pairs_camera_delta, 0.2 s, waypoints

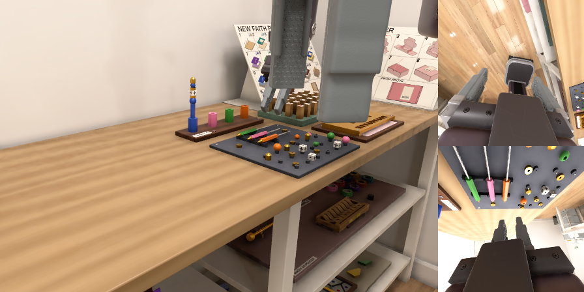R 121 -91 896, -35 90 -27, 88 21 -43, 22. L 65 -43 274, -2 94 33, -15 -33 93, 94. Base. Camera 303, 3 -94 -33

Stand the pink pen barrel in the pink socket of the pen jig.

R: position x=-4 y=+6 z=+27 rotation rx=-2.9 ry=+8.1 rz=+3.1 | L: position x=+0 y=+0 z=+0 | base forward=+0 left=+0 turn_left=+0.0
